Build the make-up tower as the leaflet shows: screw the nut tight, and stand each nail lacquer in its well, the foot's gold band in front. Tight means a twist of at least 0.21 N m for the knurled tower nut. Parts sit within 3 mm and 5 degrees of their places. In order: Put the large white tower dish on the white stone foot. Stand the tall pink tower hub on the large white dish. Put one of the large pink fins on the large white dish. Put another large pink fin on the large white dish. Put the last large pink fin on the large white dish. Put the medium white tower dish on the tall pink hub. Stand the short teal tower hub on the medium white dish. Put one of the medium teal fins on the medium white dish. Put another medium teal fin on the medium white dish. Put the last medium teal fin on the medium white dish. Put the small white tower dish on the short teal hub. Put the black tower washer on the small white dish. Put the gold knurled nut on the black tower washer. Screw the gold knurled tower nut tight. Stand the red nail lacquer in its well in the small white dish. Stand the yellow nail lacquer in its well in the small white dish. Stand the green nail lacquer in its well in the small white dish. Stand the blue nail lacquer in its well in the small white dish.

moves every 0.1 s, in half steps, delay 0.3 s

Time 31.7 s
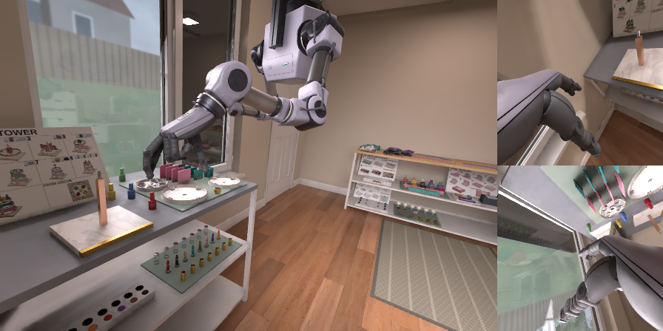C514 R420516581404503529482572433096t515488623i526605624m505606625r489540566l473538560e540505614 L465536371500600500589500546096t515512623i526395624m505394625r489460566l473462560e547501434

R507554401432516443500
R509536387436512445500
R512522377440506445500
R518508375444502447500
R522496378451498449500
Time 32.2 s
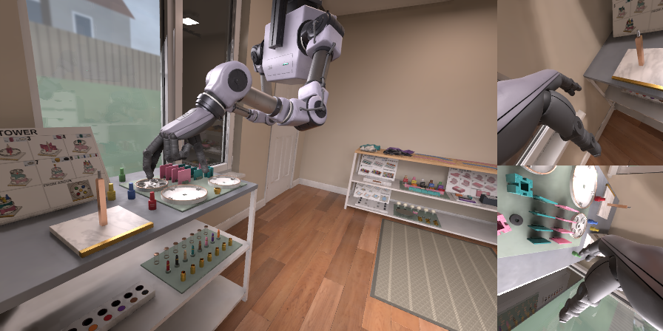C514 R422538561429567523493526404096t515488623i526605624m505606625r489540566l473538560e527513600 L465536372500600500589500546096t515512623i526395624m505394625r489460566l473462560e547501434

R526488380457494452500
R530480384461490454500
R532476395465488459500
R531472410471486464500
R531472423478486469500
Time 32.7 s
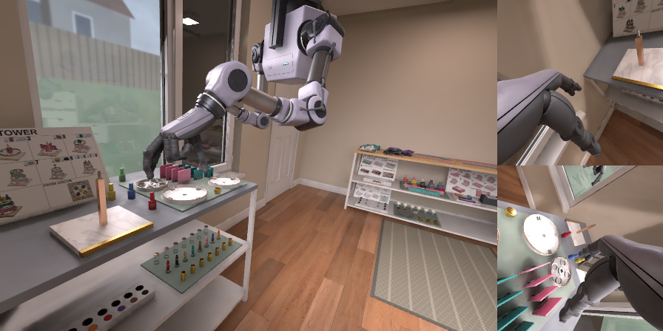C514 R430539528467594487496485401096t515488623i526605624m505606625r489540566l473538560e516516583 L465536371500600500589500546096t515512623i526395624m505394625r489460566l473462560e547501434

R525474440482486476500
R520478456487488482500
R512486472492492489500
R507492485495498494500
R502498496498500497500
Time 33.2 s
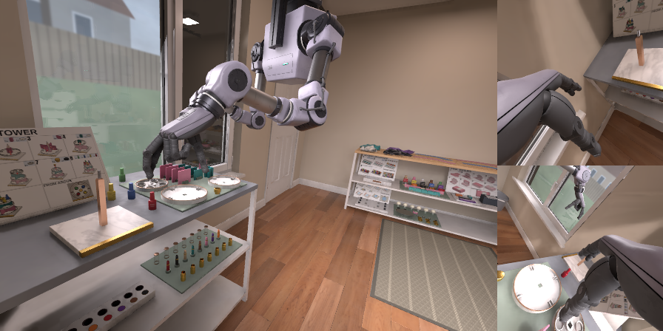C514 R439532506496594465501465406096t515488623i526605624m505606625r489540566l473538560e510516572 L465536371500600500589500546096t515512623i526395624m505394625r489460566l473462560e547501434

hold
hold
R500500500
Rt500503501i500497501m500497500 L500500510498504501500t500497501i500502501m500503500
Rt500506501i499494501m500493500 L498498534498514504500t500494502i500503501l500500499
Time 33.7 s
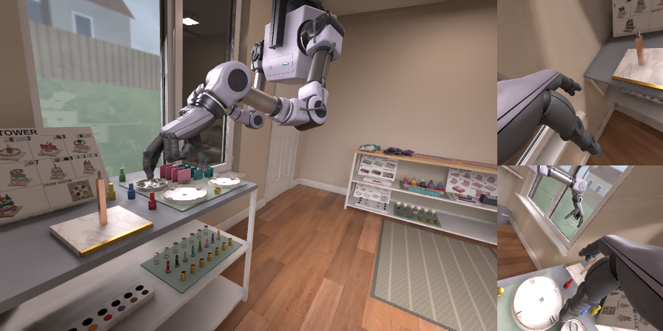C514 R440531504501593463501463407096t515488623i526605624m505606625r489540566l473538560e509516571 L465536371500600500589500546096t515512623i526395624m505394625r489460566l473462560e547501434

Rt500509501i499491501m500491500 L495498558499524508500t500499500i500501500m500501500l500500499
Rt500510500i499490500m500490500 L493496572497530512500t500498500i500502500m500503500l500501500
Rt500510500i499490500m500490500 L492496580497534512500t500496500i500505500m500505500l500500501
Rt500510500i499490500m500489500 L492496585497536512500t500493500i499506500m500505500
Rt500511500i499490500m500489500 L491496583497536512500t500494500i499506500m500506500
